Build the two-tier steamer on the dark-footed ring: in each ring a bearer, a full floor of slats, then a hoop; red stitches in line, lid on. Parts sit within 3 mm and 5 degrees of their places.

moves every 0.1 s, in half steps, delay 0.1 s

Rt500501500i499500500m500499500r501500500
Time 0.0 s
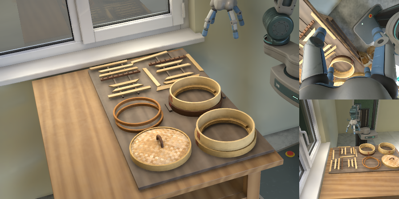C533 R566701694500600500541500409160t500407658i593500658m500593658r407500658e639636692

R502500496t500512500i488500500m500488500r512500500
R503502490500502500500
R510506469500504500500t500511499i489500499m500489499r511500499
R520510443500508500500t500511499i490500499m500490499r510500499
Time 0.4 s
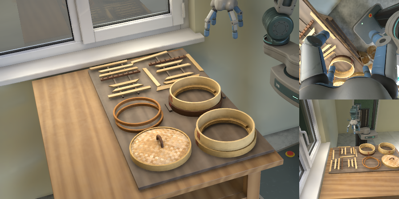C533 R567701693500600500540500408146t500418658i583500658m500583658r417500658e639636692

R530516414500512500500t500501500i499500500m500499500r501500500
R538520392500516500500t500509501i487500502m500487502r513500502
R541524379500518498500t500504500i495500500m500495500r505500500
R543524375498518498500t500511501i486500501m500486501r514500501
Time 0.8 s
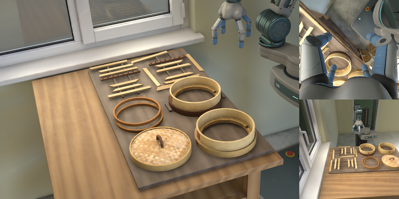C533 R573705673499600501531501405128t500427658i573500659m500573659r427500659e642639696

R545524373498518498500t500519500i473500499m500473499r527500499
R545524371498518500500t500498500i502500499m500502499r498500499
R543524371498518500500t500492499e406494493
R545524371498518498500
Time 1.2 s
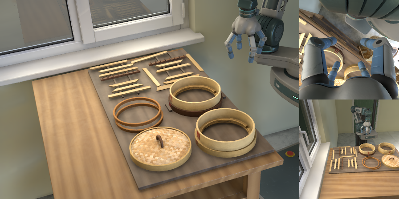C533 R582710646499600501518501402106t500435658i561500659m500561659r439500659e630644703

R547524373498518498500
R545524371498518498500
R545524371496518498500
R545524371496518498500i501500500m500501500r499500500
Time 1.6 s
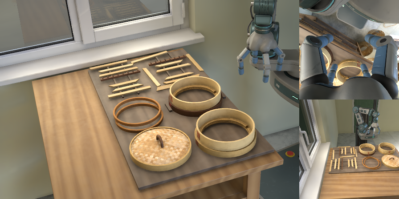C533 R592715620500600501504501400124t500429657i571500657m500571657r429500657e611640691

R543524371498518500500
R543524371498518500500
R540522385498516500500
R533518404498512500500
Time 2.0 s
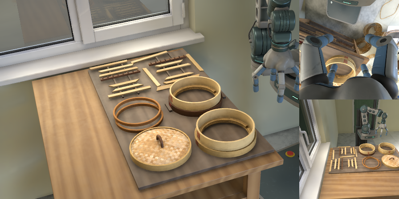C533 R601721593500600501491501400124t500428657i572500657m500572657r428500657e603635665

R521512433496508500500
R513506463496506498500
R505502484
hold
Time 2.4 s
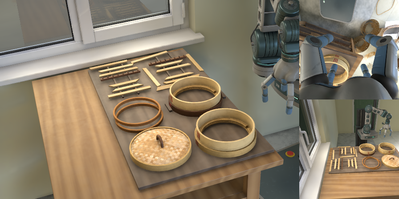C533 R605723581500600500485500401124t500428657i572500657m500572657r428500657e603634649

hold
hold
hold
R500494500
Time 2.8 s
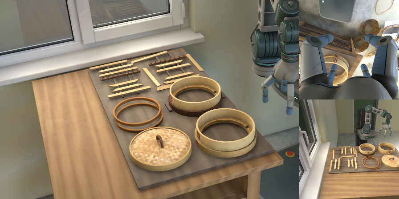C533 R605723581500600500485500401124t500428657i572500657m500572657r428500657e603634649

R500480500e500482500
R500462500e500464500
R500454500e500454500
R500454502e500456500
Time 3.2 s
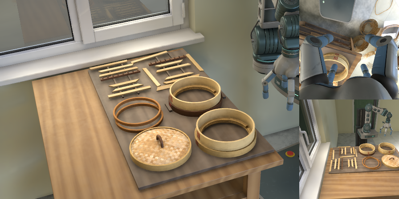C533 R605717580500600500485500401124t500428657i572500657m500572657r428500657e603631649

R500460500e500456498
R500474500e500466496
hold
hold
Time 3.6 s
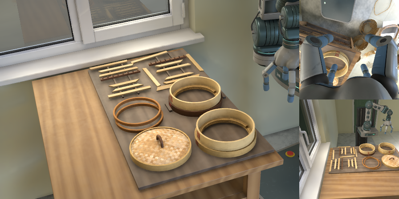C533 R605710581500600500485500401124t500428657i572500657m500572657r428500657e603622649

hold
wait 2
B500500499
B500500495
B500500489
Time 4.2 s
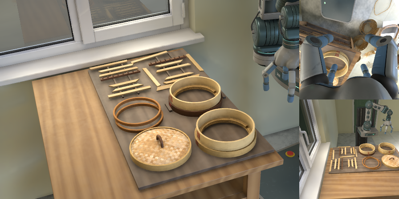C533 R605710581500600500485500401124t500428657i572500657m500572657r428500657e603622649

B500500483
B500500477
B500500471
B500500466
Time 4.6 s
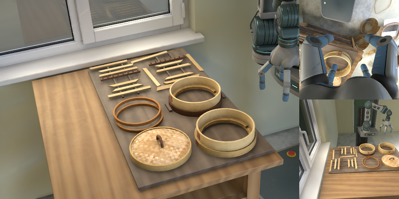C533 R601710583500600500481500402124t500428657i572500657m500572657r428500657e603622651

R498500502 B500500461
B500500456
B500500451
B500500446
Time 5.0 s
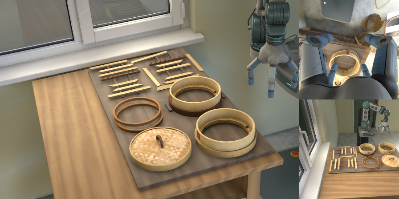C533 R592710590500600500469500405124t500428657i572500657m500572657r428500657e602622658

B500500441
B500500437
B500500434
B500500431
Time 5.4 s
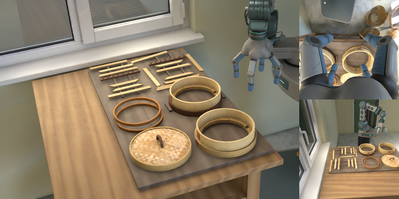C533 R581710603500600500453500412124t500428657i572500657m500572657r428500657e602622668

B500500427
B500500424
B500500421
B500500419
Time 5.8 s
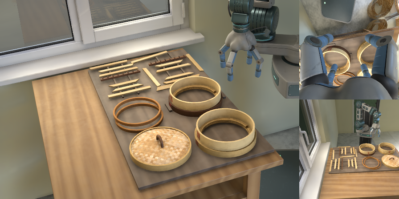C533 R569710621500600500435500424124t500428657i572500657m500572657r428500657e604622680

B500500417
B500500416
B500500415
B500500414
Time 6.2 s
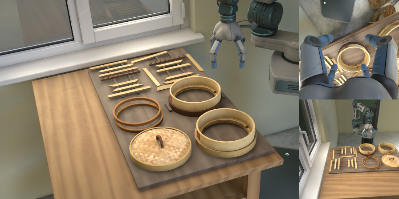C533 R562710644500600499418500442124t500428657i572500657m500572657r428500657e610622693

B500500414
B500500414
B500500415
B500500416
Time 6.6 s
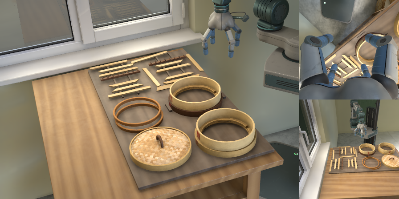C533 R560710670500600499406500466124t500428657i572500657m500572657r428500657e620622704

B500500418
B500500419
B500500422
B500500425
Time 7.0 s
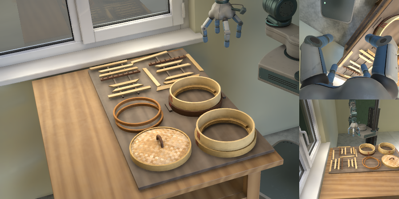C533 R565710694500600499401500490124t500428657i572500657m500572657r428500657e631622712

B500500428
B500500431
B500500435
B500500440
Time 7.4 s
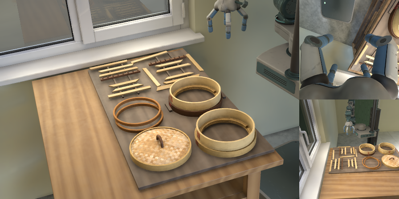C533 R574710714500600499401500512124t500428657i572500657m500572657r428500657e643622717

B500500444
B500500448
B500500453
B500500458
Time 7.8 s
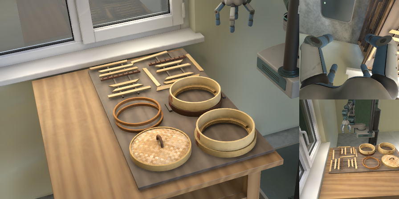C533 R584710727500600500404500529124t500428657i572500657m500572657r428500657e652622719

B500500464
B500500469
B500500475
B500500480
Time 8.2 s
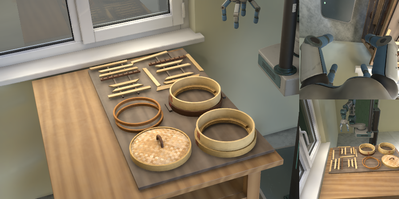C533 R592710735500600500408500540124t500428657i572500657m500572657r428500657e659622719

B500500486
R498500498 B500500492
hold
B501500504
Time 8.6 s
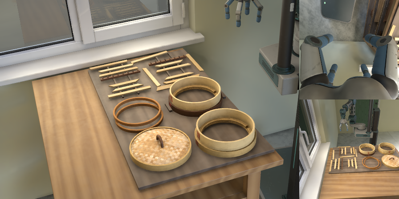C533 R596710738500600500410500544124t500428657i572500657m500572657r428500657e661622719

B503500511
B506500520
B508500527
B509500533
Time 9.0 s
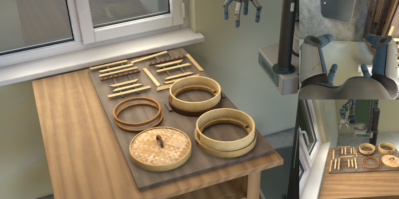C533 R593710738500600500409500542124t500428657i572500657m500572657r428500657e659622720

B511500538
B513501544
B514501550
B516501555
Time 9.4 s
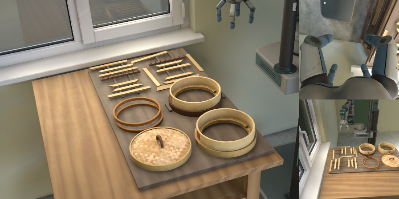C533 R584710735500600500405500531124t500428657i572500657m500572657r428500657e652622725

R500498498 B518501560
B519501565
B520501569
R500500498 B521502573
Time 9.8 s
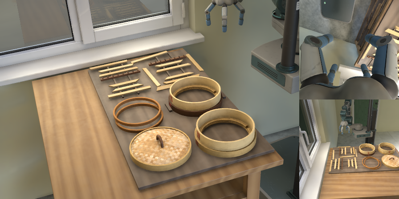C533 R571710727500600499401500513124t500428657i572500657m500572657r428500657e639622730

B522502576
B523502578
B524502579
B524502582
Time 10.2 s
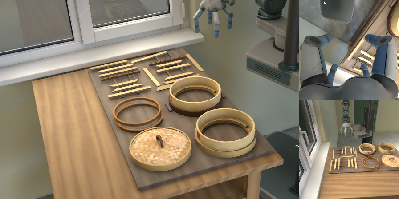C533 R556710715500600500400500490124t500428657i572500657m500572657r428500657e622622734

B524502583
B524502583
B525502583
B525502582
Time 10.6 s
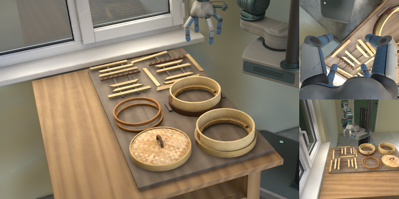C533 R544710698500600499406500465124t500428657i572500657m500572657r428500657e603622733

B524502581
B523502579
R501500499 B522502577
B521502574
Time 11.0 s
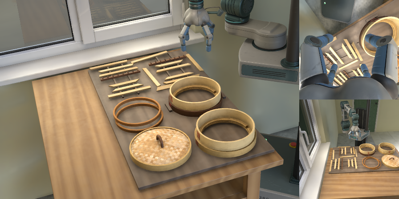C533 R536710679500600500418500443124t500428657i572500657m500572657r428500657e585622727

B521502571
R500500500 B520502566
B518502561
B517502557
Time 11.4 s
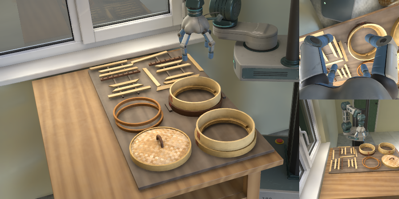C533 R534710661500600500432500427124t500428657i572500657m500572657r428500657e570622719

B515502552
B514501546
B512501540
B510501535
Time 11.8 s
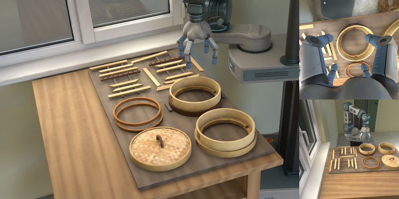C533 R534710648500600500445500417124t500428657i572500657m500572657r428500657e561622710

B508501529
B506501523
R499500502 B504501516
B502501509
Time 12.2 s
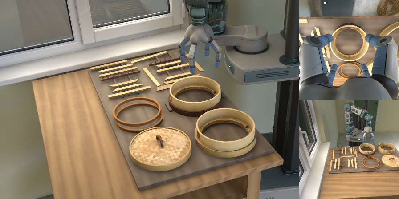C533 R535710640500600500453500412124t500428657i572500657m500572657r428500657e557622705

hold
hold
R495500503t500505500i495500500m500495500r505500500 B500500500
R488500509t500512500i488500500m500488500r512500500
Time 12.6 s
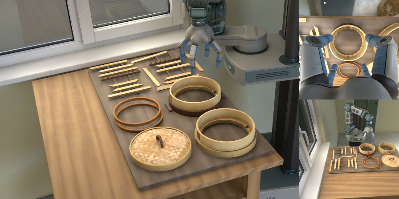C533 R535710639500600500454500411124t500428657i572500657m500572657r428500657e556622705

R467500525t500512500i488500500m500488500r512500500
R447500541t500512500i488500500m500488500r512500500
R424500558t500512500i488500500m500488500r512500500
R407500570500498500500t500512500i488500500m500488500r512500500
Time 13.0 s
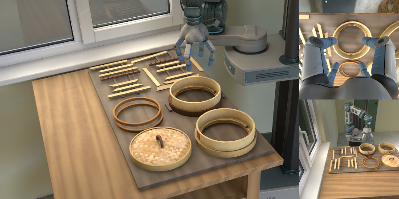C533 R529710644500600500454500411099t500442658i560500658m500560658r440500658e556622707

R398500577t500512500i488500500m500488500r512500500
R395500580t500512500i488500500m500488500r512500500
R395500578t500512500i488500500m500488500r512500500
R395502578t500512500i487500500m500487500r513500500
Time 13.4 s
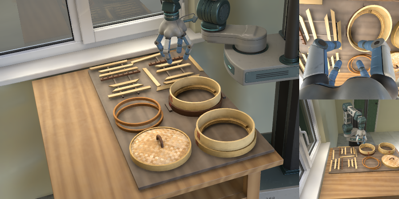C533 R508710660501600499455500411070t500457658i546500658m500546658r454500658e555622710

R395514580501498502500t500511500i487500500m500487500r513500500
R395530580t500505500i493500500m500493500r506500500
R395554580t500504500i494500500m500494500r506500500
R395572578503500503500t500504499i495500499m500495499r505500499
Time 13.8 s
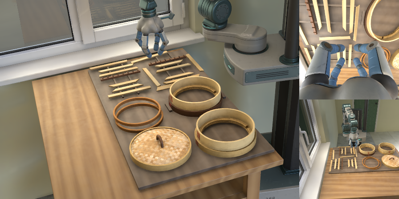C533 R486713677501600499456500410042t500470658i532500658m500531658r468500658e545624710

R397584577t500508497i489500496m500489496r512500496
R399586573501498502500t500499500i499500500m500499500r501500500
R413578563t500497501
R432564549
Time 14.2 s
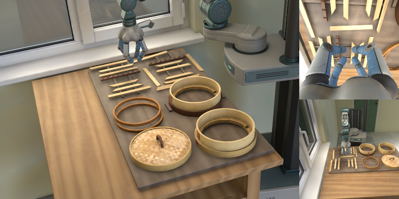C533 R464730694501600500456500410029t500476656i524500656m500524656r476500656e526632710

R458540530501500504500
R481520513
R492506502
R498502499
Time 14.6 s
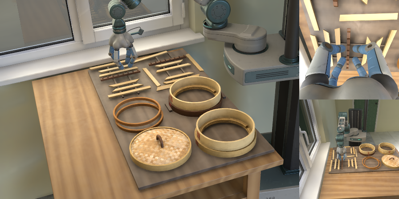C533 R455739702501600500457500410037t500472657i528500657m500528657r472500657e517639712

hold
hold
hold
R493504498500502500500
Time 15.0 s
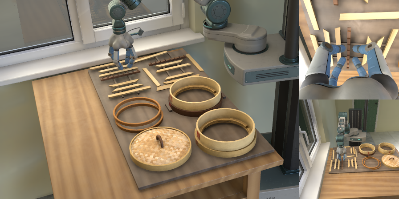C533 R454739702500600500457500410037t500472657i528500657m500528657r472500657e517639712

R484512496500504500500
R476526494500504500500
R474538495500504500500
R482544496500504500500
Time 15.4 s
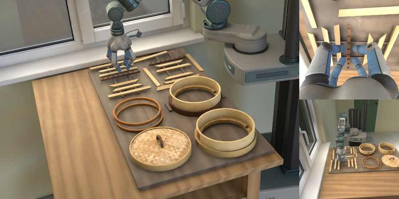C533 R451742701500600500455500411037t500472657i528500657m500528657r472500657e513642711

R493542498
R498530499
R500516500
R500506500
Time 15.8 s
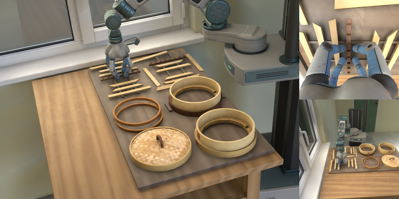C533 R449750700501600500453500412037t500472657i528500657m500528657r472500657e509647710

hold
hold
Rt500505500i495500500m500495500r505500500
hold
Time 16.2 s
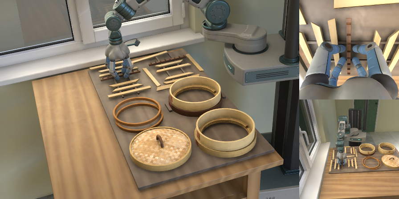C533 R449751700500600500453500412037t500472657i528500657m500528657r472500657e509647710

Rt500505500i495500500m500495500r505500500
Rt500505500i495500500m500495500r505500500
Rt500505500i495500500m500495500r505500500
Rt500505500i495500500m500495500r505500500
